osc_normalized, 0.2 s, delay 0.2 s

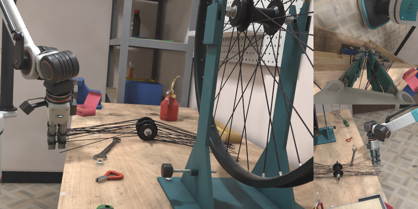R 570 -26 -4, -35 32 -88, -73 49 47, 13. Camera 1303 -673 275, -52 84 -15, 84 54 10

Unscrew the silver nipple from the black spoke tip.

[-0.005, 0.001, -0.001, 0.000, 0.000, 0.000, 1.00]
